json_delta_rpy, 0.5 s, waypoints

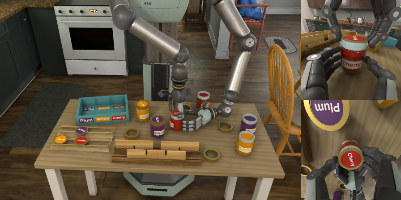R 421 110 898, -3 -1 -100, -96 -27 3, 63, tips 0 -41 145, 23 38 147, 0 40 147, -23 38 147. L 416 137 845, 34 -94 -8, -94 -34 1, 60, tips 0 44 145, 23 -34 147, 0 -34 147, -23 -33 147. Base. Camera 1536 79 1703, -83 -8 -55, -8 100 -2

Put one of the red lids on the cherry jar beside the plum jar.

{"right": {"position": {"x": -0.3, "y": -0.2, "z": -0.2}, "grip": 0.57, "thumb": {"thumb_x": 0.0, "thumb_y": -4.8, "thumb_z": 0.0}, "index": {"index_x": 0.0, "index_y": 4.8, "index_z": 0.0}, "middle": {"middle_x": 0.0, "middle_y": 4.2, "middle_z": 0.0}, "ring": {"ring_x": 0.0, "ring_y": 4.8, "ring_z": 0.0}}, "left": {"position": {"x": 0.0, "y": -0.1, "z": 0.0}, "rotation": {"roll": 0.1, "pitch": 0.0, "yaw": 0.0}, "grip": 0.35, "thumb": {"thumb_x": 0.0, "thumb_y": -7.0, "thumb_z": -0.2}, "index": {"index_x": 0.0, "index_y": 4.3, "index_z": -0.7}, "middle": {"middle_x": 0.0, "middle_y": 4.7, "middle_z": -1.3}, "ring": {"ring_x": 0.0, "ring_y": 3.0, "ring_z": -0.3}}, "base": {"forward": -0.1, "left": -0.1, "turn_left": 0.0}}
